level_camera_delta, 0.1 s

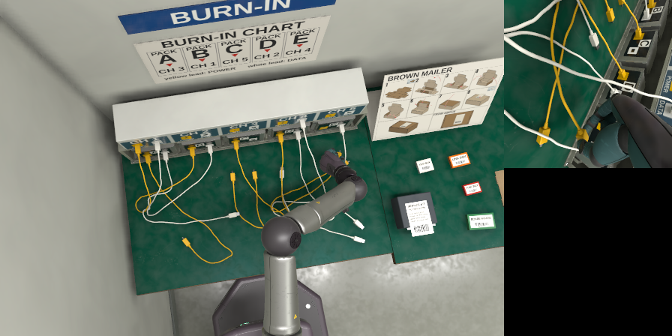R 306 1499 324, 45 70 56, -89 33 31, 4, tips 15 33 124, 16 59 125, 6 45 63, -10 43 56, -22 42 51. Base. Camera 1581, 0 98 19, 100 0 0

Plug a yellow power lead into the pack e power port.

R479505528497466489496t501514496i502486495m500500500r500500500l501499500 B500500500
